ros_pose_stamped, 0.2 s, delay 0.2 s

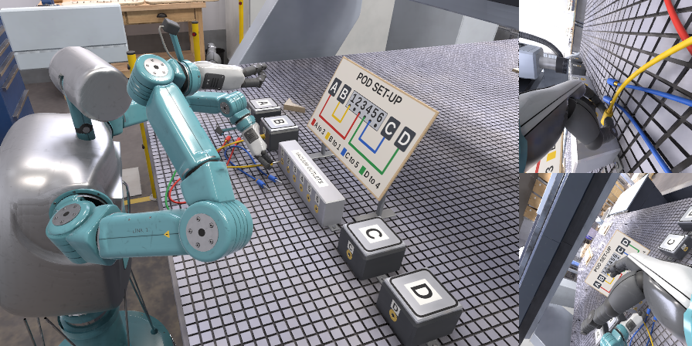R 468 -83 431, 50 87 5, 82 -45 -34, 96, tips 15 -12 123, 21 106 124, 4 106 125. L 613 88 29, 52 -1 -85, 2 100 1, 4, tips 19 -33 107, 18 -59 109, 7 -44 63. Base. Camera 259 -858 677, 27 79 -56, 95 -31 1
right_pose: {position: {x: 0.4678, y: -0.0834, z: 0.4305}, orientation: {x: -0.648, y: -0.237, z: -0.554, w: 0.465}}
right_gripper: {position: 0.0960}
right_thumb: {thumb_x: 0.0150, thumb_y: -0.0120, thumb_z: 0.1231}
right_index: {index_x: 0.0212, index_y: 0.1056, index_z: 0.1243}
right_middle: {middle_x: 0.0040, middle_y: 0.1063, middle_z: 0.1253}
left_pose: {position: {x: 0.6129, y: 0.0875, z: 0.0292}, orientation: {x: 0.012, y: 0.962, z: -0.001, w: 0.273}}
left_gripper: {position: 0.0037}
left_thumb: {thumb_x: 0.0186, thumb_y: -0.0329, thumb_z: 0.1071}
left_index: {index_x: 0.0181, index_y: -0.0588, index_z: 0.1086}
left_middle: {middle_x: 0.0065, middle_y: -0.0445, middle_z: 0.0630}
base: {forward: 0.0000, left: 0.0000, turn_left: 0.000}

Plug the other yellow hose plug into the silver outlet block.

left_pose: {position: {x: 0.6235, y: 0.0875, z: 0.0293}, orientation: {x: 0.011, y: 0.962, z: 0.000, w: 0.273}}
left_gripper: {position: 0.0000}
left_thumb: {thumb_x: 0.0201, thumb_y: -0.0536, thumb_z: 0.0933}
left_index: {index_x: 0.0232, index_y: -0.0380, index_z: 0.0940}
base: {forward: -0.0001, left: 0.0000, turn_left: 0.000}
